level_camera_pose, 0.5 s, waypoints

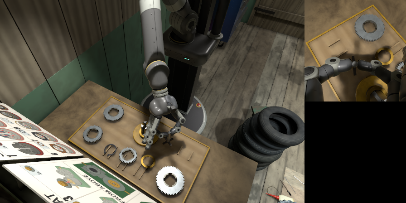R 84 740 426, 22 80 -56, -93 0 -36, 7, tips 0 -17 157, 30 105 172, 0 13 159, -30 103 174. Camera 861, 1 77 63, 100 -2 0
R521685356522580444407500464007t500500500i500500500m500500500r500500500

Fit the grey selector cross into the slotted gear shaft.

R515673360497580440400500506000t500505497m500492496r500506496
